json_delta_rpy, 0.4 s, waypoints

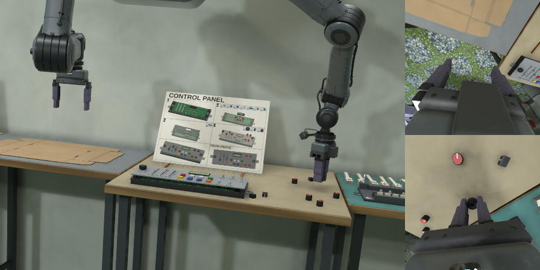R 277 -564 39, 0 0 -100, 80 -60 0, 23. L 253 300 215, 0 0 -100, 0 -100 0, 94. Base. Camera -1247 -235 401, 99 5 -16, 7 -99 8

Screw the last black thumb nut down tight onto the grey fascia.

{"right": {"position": {"x": -34.5, "y": 66.8, "z": 42.6}, "rotation": {"roll": 0.1, "pitch": 0.1, "yaw": 9.9}, "grip": 0.01}, "left": {"position": {"x": 0.0, "y": 0.1, "z": 0.2}}}
